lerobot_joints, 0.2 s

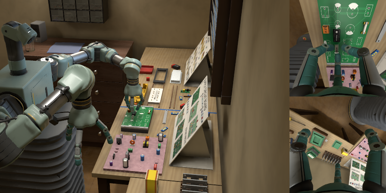R joints 118 60 -85 112 -123 146 89, 385 -318 318, 0 0 -100, 0 100 0, 142, tips 0 -82 147, 71 41 147, -71 41 147. L joints 80 70 -85 112 -129 107 38, 419 392 67, 0 2 -100, 86 51 1, 22, tips 0 19 147, 17 -10 147, -16 -9 146. Torso joints 297. Base. Camera 708 -1236 984, -12 88 -46, 99 14 0
{"right_j1.pos": 118.3, "right_j2.pos": 59.9, "right_j3.pos": -84.5, "right_j4.pos": 111.6, "right_j5.pos": -122.7, "right_j6.pos": 145.7, "right_j7.pos": 89.0, "right_grip.pos": 100, "right_thumb_x.pos": 0.0, "right_thumb_y.pos": -81.8, "right_thumb_z.pos": 146.7, "right_index_x.pos": 70.7, "right_index_y.pos": 40.8, "right_index_z.pos": 146.7, "right_middle_x.pos": -70.7, "right_middle_y.pos": 40.8, "right_middle_z.pos": 146.7, "left_j1.pos": 80.4, "left_j2.pos": 70.4, "left_j3.pos": -84.6, "left_j4.pos": 112.4, "left_j5.pos": -129.3, "left_j6.pos": 107.1, "left_j7.pos": 38.3, "left_grip.pos": 16, "left_thumb_x.pos": 0.0, "left_thumb_y.pos": 19.4, "left_thumb_z.pos": 146.9, "left_index_x.pos": 16.6, "left_index_y.pos": -9.7, "left_index_z.pos": 146.5, "left_middle_x.pos": -16.4, "left_middle_y.pos": -9.4, "left_middle_z.pos": 146.3, "t1.pos": 296.8, "forward.pos": 0.0, "left.pos": 0.0, "turn_left.pos": 0.0}

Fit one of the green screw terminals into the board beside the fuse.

{"right_j1.pos": 119.0, "right_j2.pos": 59.8, "right_j3.pos": -84.8, "right_j4.pos": 111.2, "right_j5.pos": -122.7, "right_j6.pos": 146.2, "right_j7.pos": 88.5, "right_grip.pos": 100, "right_thumb_x.pos": 0.0, "right_thumb_y.pos": -81.8, "right_thumb_z.pos": 146.7, "right_index_x.pos": 70.7, "right_index_y.pos": 40.8, "right_index_z.pos": 146.8, "right_middle_x.pos": -70.7, "right_middle_y.pos": 40.8, "right_middle_z.pos": 146.8, "left_j1.pos": 83.6, "left_j2.pos": 57.5, "left_j3.pos": -86.7, "left_j4.pos": 106.9, "left_j5.pos": -129.3, "left_j6.pos": 108.4, "left_j7.pos": 44.8, "left_grip.pos": 16, "left_thumb_x.pos": 0.0, "left_thumb_y.pos": 19.5, "left_thumb_z.pos": 146.9, "left_index_x.pos": 16.7, "left_index_y.pos": -9.7, "left_index_z.pos": 146.5, "left_middle_x.pos": -16.6, "left_middle_y.pos": -9.1, "left_middle_z.pos": 146.3, "t1.pos": 293.2, "forward.pos": 0.1, "left.pos": -0.1, "turn_left.pos": 0.0}
